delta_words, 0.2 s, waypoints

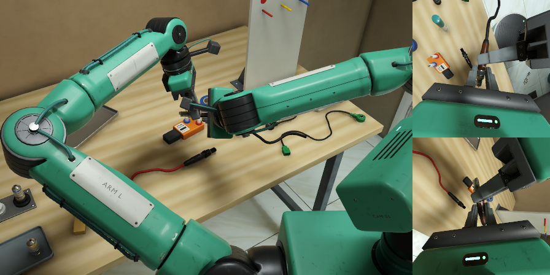R 5 663 792, -30 62 72, 2 -76 65, 18. L -25 662 799, 30 95 -12, -4 -11 -99, 20. Camera 1673, 0 68 73, 100 0 0

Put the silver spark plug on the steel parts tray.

R right 12 ccw 1 tipleft 1 close 18 L right 4 tipaway 1 tipright 1 close 20
